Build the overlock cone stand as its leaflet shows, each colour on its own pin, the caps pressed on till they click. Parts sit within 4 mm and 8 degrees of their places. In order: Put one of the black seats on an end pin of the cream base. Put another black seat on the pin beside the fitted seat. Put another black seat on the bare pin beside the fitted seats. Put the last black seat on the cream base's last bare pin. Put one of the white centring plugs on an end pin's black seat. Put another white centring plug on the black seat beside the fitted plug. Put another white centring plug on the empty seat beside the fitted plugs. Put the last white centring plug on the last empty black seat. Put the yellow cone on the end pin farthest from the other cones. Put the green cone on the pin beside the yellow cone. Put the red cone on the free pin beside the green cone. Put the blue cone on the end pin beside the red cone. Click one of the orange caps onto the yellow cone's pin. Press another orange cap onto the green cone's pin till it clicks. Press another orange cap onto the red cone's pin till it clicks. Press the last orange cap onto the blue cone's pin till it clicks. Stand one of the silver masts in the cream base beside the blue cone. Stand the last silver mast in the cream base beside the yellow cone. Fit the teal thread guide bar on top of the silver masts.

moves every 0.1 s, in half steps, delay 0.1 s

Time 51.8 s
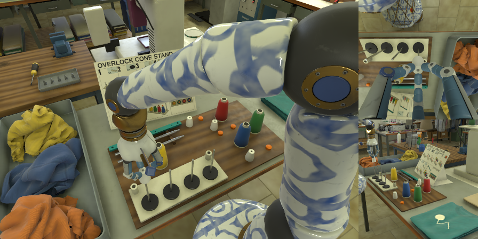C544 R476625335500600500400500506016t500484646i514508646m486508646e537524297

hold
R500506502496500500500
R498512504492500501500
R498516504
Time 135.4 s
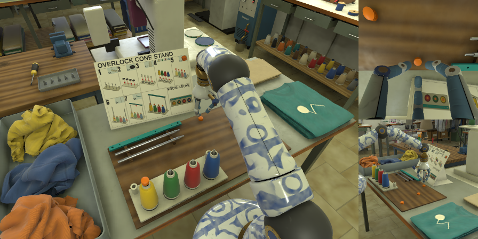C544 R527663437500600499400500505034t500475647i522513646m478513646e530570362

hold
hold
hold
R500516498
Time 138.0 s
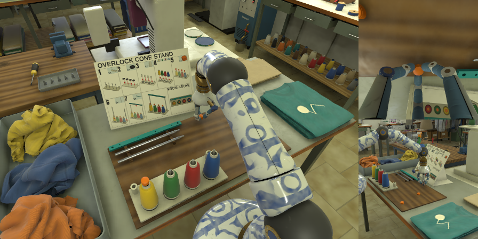C544 R526669435499600500400499506018t500483646i515508646m484509646e530570362

R464452405i493496497m508496497
R462456401t500506498i492495496m509495496e474424426
R464458401i491495496m510495496e480432423
R464458401e488436423
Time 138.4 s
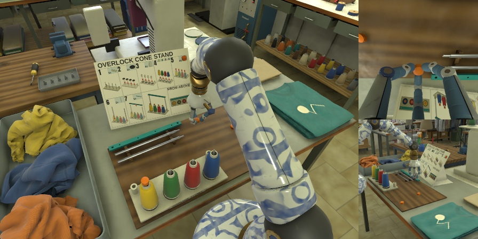C544 R520658416500600501400500506018t500484646i515509646m484509646e525552347

R462458399
R462458401
R462458401
R464460401
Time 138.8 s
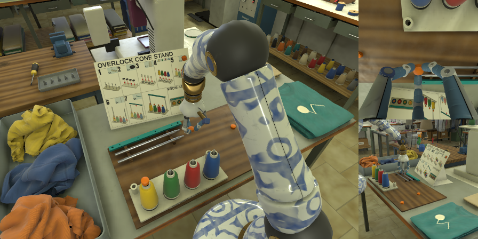C544 R512650395500600501400500506018t500484646i515508646m484509646e524539330

R462458399
R462458401
R464458401
R464458401
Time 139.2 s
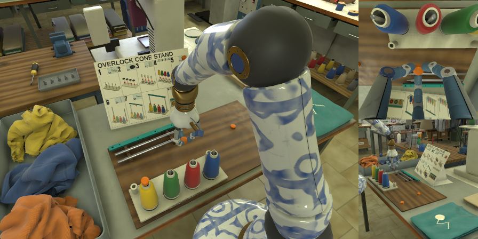C544 R505641374500600501400500506018t500484646i515508646m484509646e530529313

R464460403
R462460403
R467464414
R474472434
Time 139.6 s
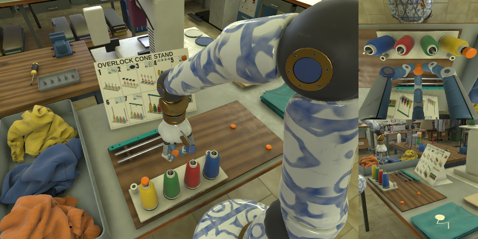C544 R497632353500600501400500506018t500484646i515508646m484509646e540524301

R485484465
R495496488
Ri493497497m508496496
R500500500t500504498i495498498m507497497
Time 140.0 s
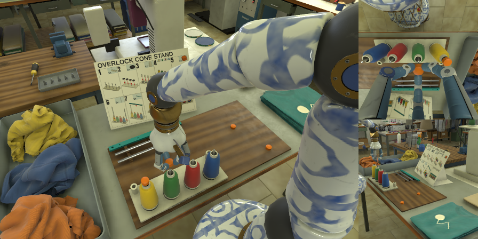C544 R494629344500600500400500506018t500484646i515508646m484509646e545523297

R500502500
R500516500500500502500
R500528500i494497497
R500524498500500502500
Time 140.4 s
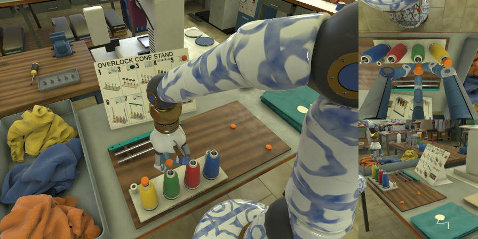C544 R494630344500600500400500506019t500483646i515509646m484509646e544523298

R500514498
R502512500
R500512500
R500512500
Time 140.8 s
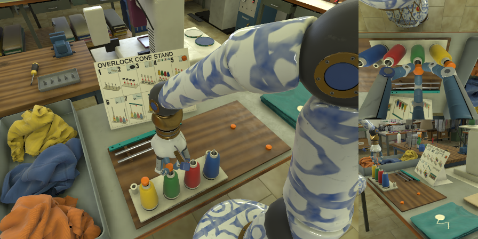C544 R494634344499600500400499506019t500483646i515509646m484509646e542523298

R500510500
R500506500
hold
R500500500
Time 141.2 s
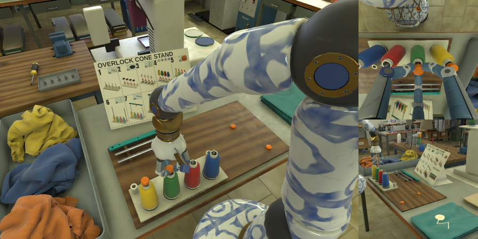C544 R494636344499600500400499506019t500483646i515509646m484509646e540524299

hold
Rt500505498i492497497m508495496
R500504500t500510496i487494494m514492492
R500510500t500512495i485492492m516490491
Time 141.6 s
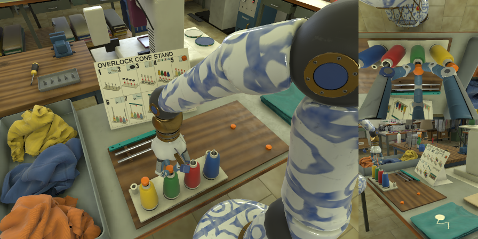C544 R494637344499600500400499506018t500483646i515509646m484509646e540524299

R500516500
R500518500m516491491
R502514500t500512494i485492492m517491490
Rt500514493i483491491m519490489
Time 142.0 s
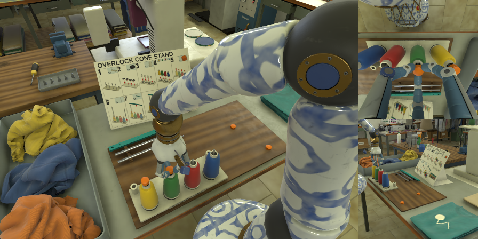C544 R494639344499600500400499506017t500484646i514508645m485508646e539524300

R500502500t500515492i481490489m522489487
R500496500t500516492i480489488m522488486
R500494500
R500490500
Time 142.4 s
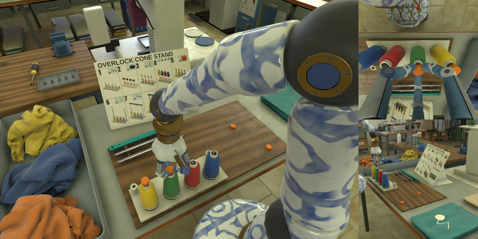C544 R494638344499600500400499506017t500485646i514508645m485508645e539524300

Rt500514493i482490490m520489488
Rt500516491i480489487m522488486
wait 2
Rt500508496i489494494m512494494
Rt500500501i500500501m500500501
Rt500499500i501500500m499500500
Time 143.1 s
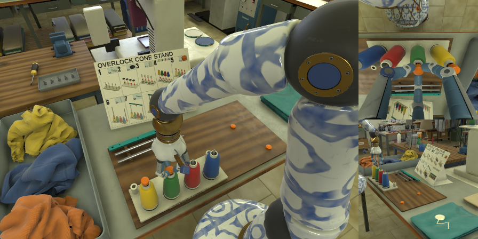C544 R494638344499600500400499506017t500484646i514508646m485509646e540524299

Rt500499499i501501499m499501499
Rt500499499i501501499m499501499
Rt500498499i502501499m498501499
Rt500494500i505503500m495503500
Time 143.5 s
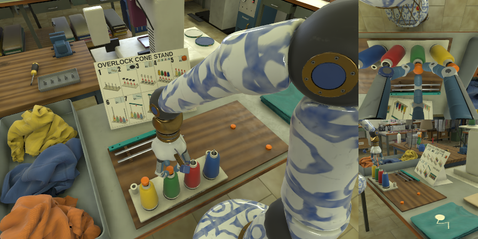C544 R494637344499600500400499506022t500482646i516509646m483510646e540524299

Rt500494501i505503501m496502501
Rt500495501m497502501
hold
R502486502i501501500
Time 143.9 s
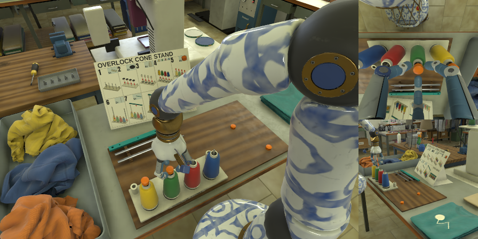C544 R494637344499600500400499506033t500475647i521512647m479512646e540524299

R506460505
R522450522
R546458550i501500500
R562476571
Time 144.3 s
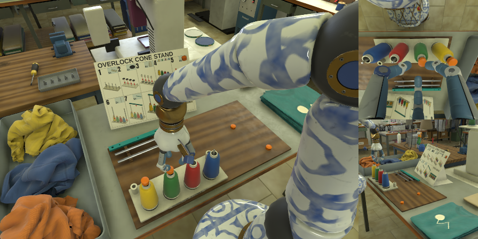C544 R497629347498600500400498506034t500475647i521513647m478512646e545523298

R571494580
R571508580
R571516580
R571522580
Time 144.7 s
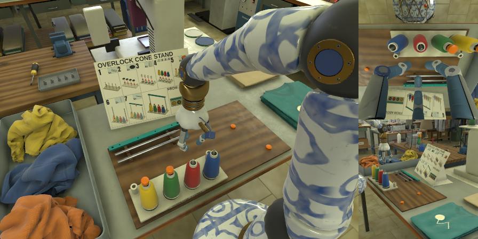C544 R512629364498600500400498506034t500475647i522513647m478512646e545523301

R571528578502500498500e462516549
R569534579
R567540577
R569544577
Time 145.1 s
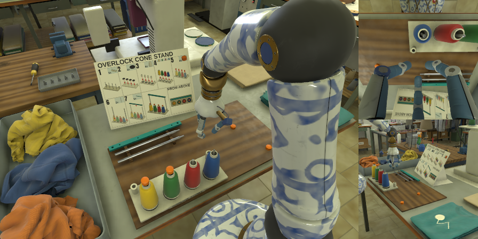C544 R526635381499600500400499506034t500475647i522513647m478512646e537527312

R566546573
R564550573
R562552573
R564552573
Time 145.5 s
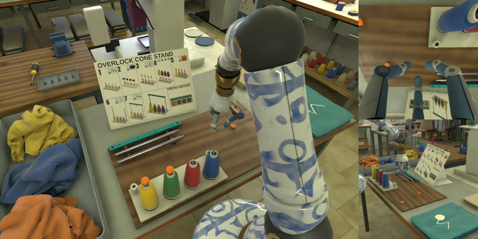C544 R540645397499600499400499506034t500475647i522513647m478512646e534534329

R564552573
R562552571
R564552571502500498500e520562571
R558548565e519562563
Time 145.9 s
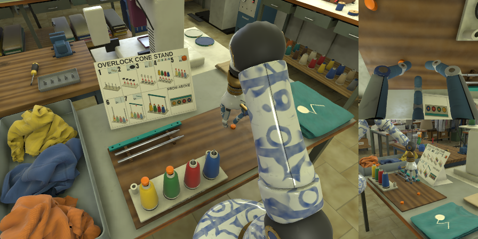C544 R554656413499600499400499506034t500475647i522513647m478512646e537546346

R547540554
R531528538
R513512517
hold
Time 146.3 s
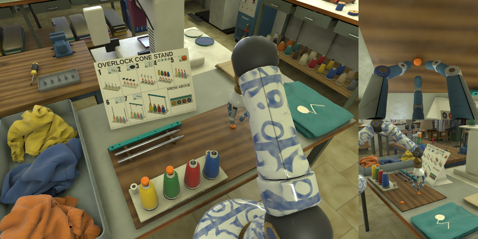C544 R563663423500600499400500505034t500475647i522513647m478512646e541557357

hold
hold
hold
R498516500
R500534500
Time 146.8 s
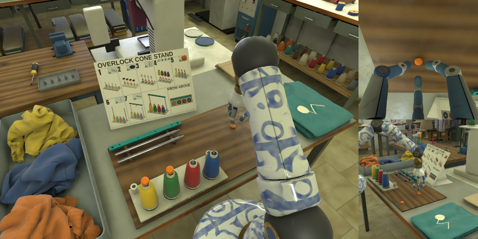C544 R563663423500600500400500505034t500475647i522513647m478512646e542557357

R500544500
R500542500
R500532500
R500522500
